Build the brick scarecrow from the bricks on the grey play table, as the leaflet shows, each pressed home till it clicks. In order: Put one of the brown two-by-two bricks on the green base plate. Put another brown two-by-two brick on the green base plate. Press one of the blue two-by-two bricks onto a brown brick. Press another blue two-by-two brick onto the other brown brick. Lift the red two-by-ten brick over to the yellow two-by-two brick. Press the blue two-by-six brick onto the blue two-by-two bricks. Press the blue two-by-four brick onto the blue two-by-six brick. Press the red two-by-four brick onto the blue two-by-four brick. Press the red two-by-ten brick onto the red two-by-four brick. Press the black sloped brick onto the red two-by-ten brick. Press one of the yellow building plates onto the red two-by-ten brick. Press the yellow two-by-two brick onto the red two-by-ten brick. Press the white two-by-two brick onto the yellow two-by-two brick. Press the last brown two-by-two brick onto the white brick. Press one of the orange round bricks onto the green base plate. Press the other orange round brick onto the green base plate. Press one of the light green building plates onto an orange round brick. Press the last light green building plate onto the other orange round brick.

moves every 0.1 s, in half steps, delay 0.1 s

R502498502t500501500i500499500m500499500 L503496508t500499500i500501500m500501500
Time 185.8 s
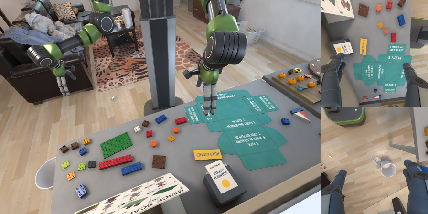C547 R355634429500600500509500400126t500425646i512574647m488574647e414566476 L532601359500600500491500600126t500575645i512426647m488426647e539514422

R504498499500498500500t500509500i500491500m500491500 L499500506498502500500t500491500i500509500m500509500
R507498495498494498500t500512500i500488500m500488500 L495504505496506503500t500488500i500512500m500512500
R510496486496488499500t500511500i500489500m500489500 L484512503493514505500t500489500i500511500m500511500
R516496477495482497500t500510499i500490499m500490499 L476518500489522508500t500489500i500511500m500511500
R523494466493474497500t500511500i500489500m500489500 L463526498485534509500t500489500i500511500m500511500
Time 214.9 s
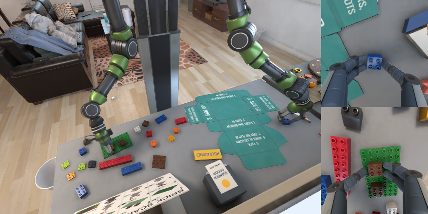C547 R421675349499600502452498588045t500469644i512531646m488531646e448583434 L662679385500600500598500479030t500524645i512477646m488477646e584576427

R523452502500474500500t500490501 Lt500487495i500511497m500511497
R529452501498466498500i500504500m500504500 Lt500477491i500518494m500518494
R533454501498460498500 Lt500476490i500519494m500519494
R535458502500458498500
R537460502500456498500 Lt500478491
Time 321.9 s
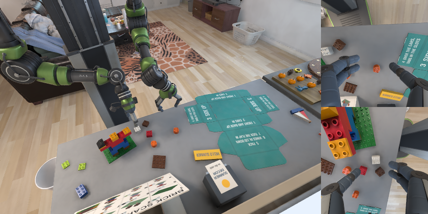C547 R452656378500600500451500587063t500459645i512540647m488539646e363572381 L499653396500600500597500523065t500542640i512460641m488460641e461569470

R499572504500506500500
R498548500
R500526500
hold
hold
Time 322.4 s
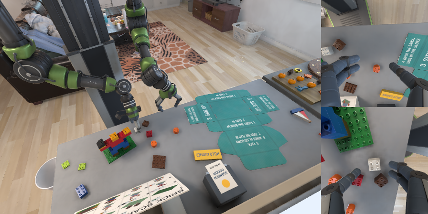C547 R453672380499600500454500589063t500459645i512540647m488539646e371573382 L499653396500600500597500523065t500542640i512460641m488460641e461569470

hold
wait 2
R498506500t500504500i500496500m500496500
R498514500t500512500i500488500m500488500
R500526500t500512500i500488500
R500534500t500512500i500488500m500488500
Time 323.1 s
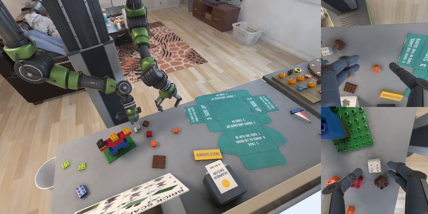C547 R453673380500600500454500589051t500466645i512534647m488534646e372573382 L499653396500600500597500523065t500542640i512460641m488460641e461569470

R500534500t500511500i500487500m500488500
R500526500t500504499i500497499m500498500
R500514500t500512496i500490497m500491498
Rt500501500i500498500m500499500
R498502502t500509498i500492498m500493498
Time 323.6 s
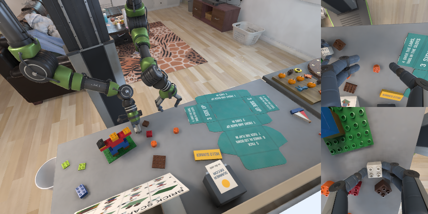C547 R453679379499600500454500589028t500478644i512523646m488523646e376573383 L499653396500600500597500523065t500542640i512460641m488460641e461569470

Rt500517494i500485496m500486496
Rt500525489i500479492m500480493
Rt500523490i500481493m500482494
Rt500521492i500482494m500483495
R498500500t500520492
R498492500m500484495
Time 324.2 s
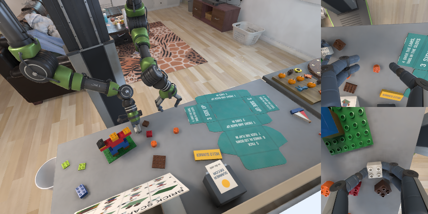C547 R453679380500600500454500589026t500479644i512522646m488522646e376573383 L499653396500600500597500523065t500542640i512460641m488460641e461569470

R498482500500498498500t500519493i500483495
R500460500
R500438500500498500500
R500412500500496500500t500518493i500484494m500485495
R498394500500494500500
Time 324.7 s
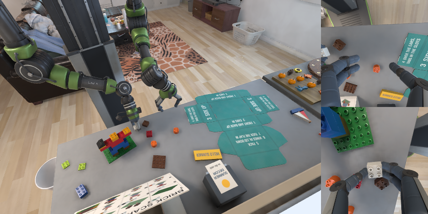C547 R453672380500600500453500588026t500479644i512522646m488522646e372573382 L499653396500600500597500523065t500542640i512460641m488460641e461569470

R496382499500492500500t500517494i500484495
R493378495500492500500
R482386477500490502500
R468402453500490502500
R451430427500490502500
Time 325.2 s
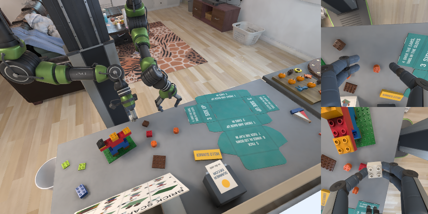C547 R451646376500600500447500585026t500479644i512522646m488522646e358571380 L499653396500600500597500523065t500542640i512460641m488460641e461569470

R440456409500490500500
R433476402500492500500
R433486402498492500500
R441492412498494500500
R451500427498494500500
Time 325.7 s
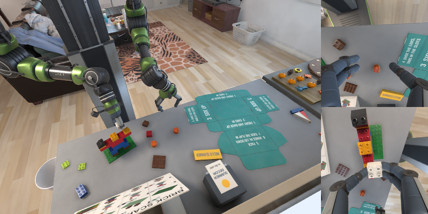C547 R439640358499600501443499582026t500479644i512522646m488522646e347569387 L499653396500600500597500523065t500542640i512460641m488460641e461569470

R467508449
R479512469
R489510486
hold
hold
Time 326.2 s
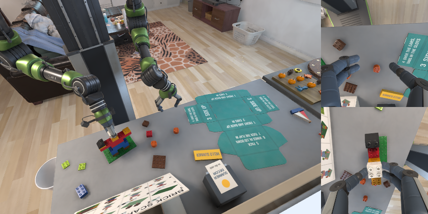C547 R434641349499600500441499581026t500479644i512522646m488522646e346567395 L499653396500600500597500523065t500542640i512460641m488460641e461569470

hold
R500500502
Lt500505502i500495502m500495502
Lt500513505i500485506m500487505
Lt500526506i500476506m500478506
Lt500525504i500476504m500472503
Lt500521500i500480500
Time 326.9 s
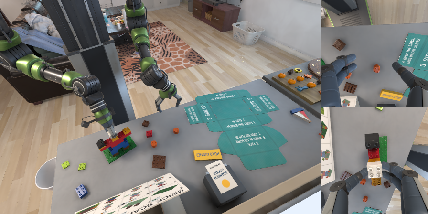C547 R434641349499600500441499581026t500479644i512522646m488522646e346567395 L499653396500600500597500523090t500554645i512446646m488448646e461569470

Lt500511499m500487499
hold
hold
R500504500502500502500 Lt500496500i500505500m500505500
R500508500503500504500 Lt500488500i500513500m500513500
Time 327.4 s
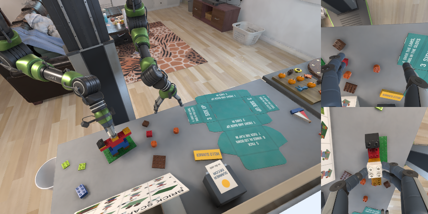C547 R434641349499600500441499581026t500479644i512522646m488522646e346567395 L499653396500600500597500523126t500575646i512426646m488426646e461569470

R500510500t500516494m500486495
R500508502 Lt500489500i500512500m500512500
R498508502 Lt500489500i500512500m500512500
R498508502 Lt500489500i500512500m500512500
R498514500 Lt500489500i500512500m500512500
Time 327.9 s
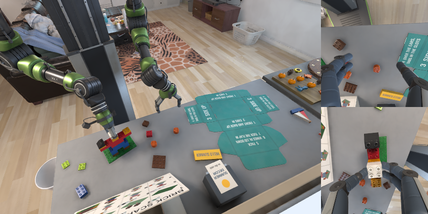C547 R434643349498600501441498581026t500479644i512522646m488522646e347568395 L499653396500600500597500523097t500558646i512445647m488445647e461569470

R498520500 Lt500490500i500512500m500512500
Lt500489500i500505500m500510500
Lt500491500i500505500m500505500
R498508500t500517494i500483494m500484495 Lt500496499i500504500m500504500
R498502502 Lt500500499i500501500m500501500
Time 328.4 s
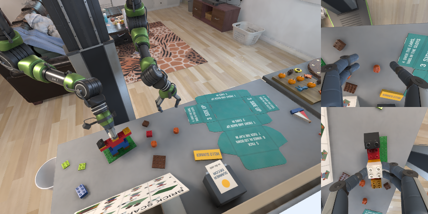C547 R434644349498600501441498581026t500479644i512522646m488522645e347568395 L499653396500600500597500523069t500543646i512457647m488458647e461569470

Rt500519494i500482494 Lt500495500i500505500m500506500
Lt500499500i500501500m500501500
Lt500494500i500504500m500504500
Lt500501500i500501500m500499500
Lt500501500i500499500
Rt500517493i500484494m500485495 Lt500502500i500499500m500498500
R498502500t500509497i500491497m500492498 L498500500498498502500
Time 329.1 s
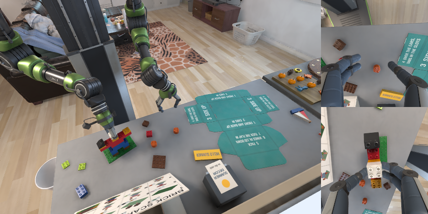C547 R434644349498600501441498581026t500479644i512522646m488522646e347568394 L499653396500600500597500523063t500541645i512460647m488461647e461569470

R498500500t500501500i500499500m500499500 L494504501495492505500
Rt500499500i500501500m500501500 L486508500487478508500
Rt500497500i500503500m500503500 L476512500478462514500
R498498502t500496500i500503500m500504500 L465516498471444521500
R498492502t500491500i500508500m500508500 L459518497466428528500
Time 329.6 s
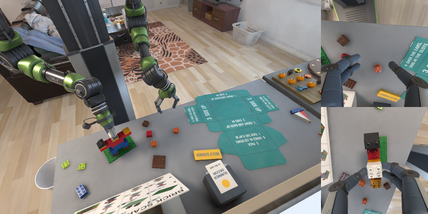C547 R434644349498600501441498581031t500476644i512524646m488524646e347568395 L496655396495599491593508537064t500541645i512460647m488460647e460569471

R499476504t500485500i500514500m500513500 L455520497466416530500
R495456507t500487500 L453520500471408531500
R483446519t500491501 L455520497477404530500
R464448540500500498500m500504500 L457520497483402529500
R447476561 L457520497488402528500
